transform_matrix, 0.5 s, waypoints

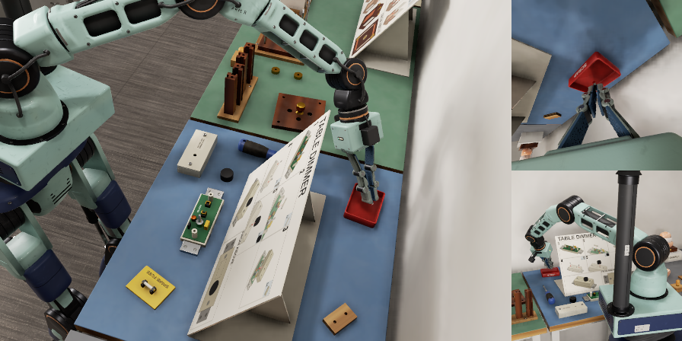R 687 308 904, 50 -28 -82, 49 87 -1, 5. Base. Camera 710 -442 1750, -25 61 -76, 89 46 7
matrix: -0.718 0.487 0.497 0.687 0.395 0.873 -0.285 0.308 -0.572 -0.008 -0.820 0.904; gripper: 0.005
base: 0.000 0.000 0.000

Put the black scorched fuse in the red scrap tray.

matrix: -0.718 0.488 0.496 0.684 0.396 0.873 -0.284 0.309 -0.572 -0.008 -0.821 0.886; gripper: 0.000
